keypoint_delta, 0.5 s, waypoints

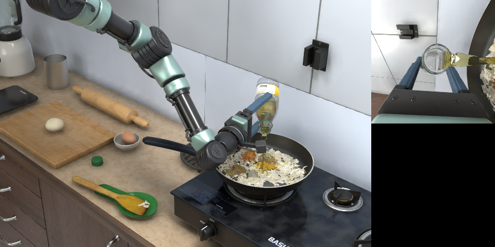R 210 706 1332, 62 -13 77, 2 99 14, 59. Camera 994, 0 49 87, 100 0 0

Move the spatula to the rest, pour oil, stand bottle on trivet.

R500498499502524508499506496
